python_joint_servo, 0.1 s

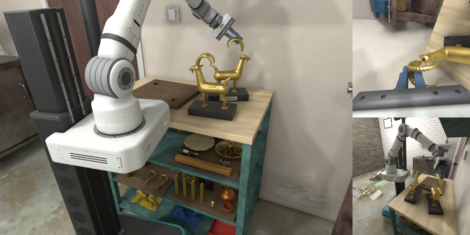R joints -75 34 89 -65 49 14, 380 606 290, 75 18 -63, -61 -15 -78, 12. Torso joints 525. Base. Camera 451 -588 497, -28 84 -46, 96 29 -6
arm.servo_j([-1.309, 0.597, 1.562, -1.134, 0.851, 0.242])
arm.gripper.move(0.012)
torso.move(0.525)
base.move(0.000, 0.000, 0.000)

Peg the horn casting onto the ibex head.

arm.servo_j([-1.300, 0.600, 1.575, -1.153, 0.824, 0.250])
arm.gripper.move(0.000)
